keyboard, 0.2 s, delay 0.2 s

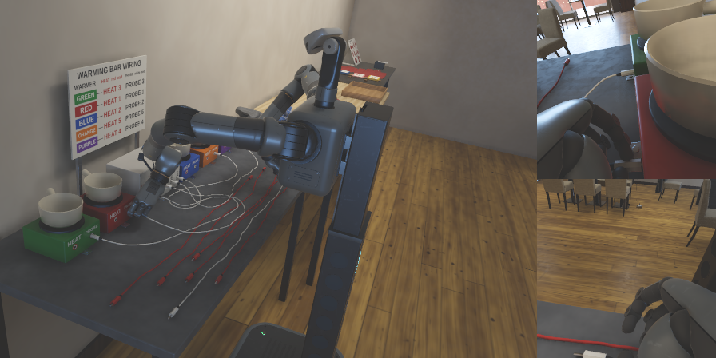R 168 779 1754, 15 86 49, 86 13 -50, 9, tips 17 28 107, 25 64 109, 6 44 75, -13 41 66. L -351 798 1346, -39 92 9, 4 -8 100, 0, tips 12 -37 106, 25 -54 110, 6 -45 64, -14 -43 57. Base. Camera 827, 5 41 91, 99 -13 0

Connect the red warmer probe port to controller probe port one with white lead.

L> a2 r1 w1
